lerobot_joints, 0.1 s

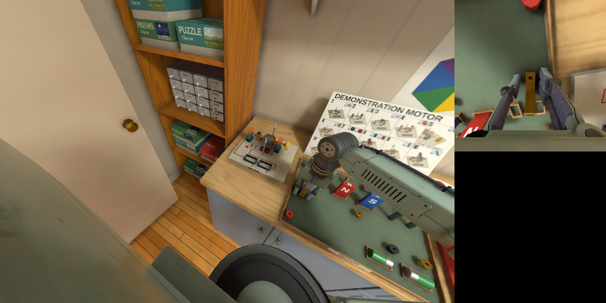R joints 70 100 -91 122 98 -83 63, 632 -60 27, 0 0 -100, 20 98 0, 34. Torso joints 609. Base. Camera 225 42 559, 59 36 -72, 52 -85 0
{"j1.pos": 69.7, "j2.pos": 100.0, "j3.pos": -91.4, "j4.pos": 122.0, "j5.pos": 97.8, "j6.pos": -83.4, "j7.pos": 63.3, "grip.pos": 29, "t1.pos": 608.9, "forward.pos": 0.0, "left.pos": 0.0, "turn_left.pos": 0.0}

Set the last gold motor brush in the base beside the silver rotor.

{"j1.pos": 69.7, "j2.pos": 99.9, "j3.pos": -91.4, "j4.pos": 122.0, "j5.pos": 97.8, "j6.pos": -83.4, "j7.pos": 63.3, "grip.pos": 7, "t1.pos": 608.9, "forward.pos": 0.1, "left.pos": 0.0, "turn_left.pos": 0.0}
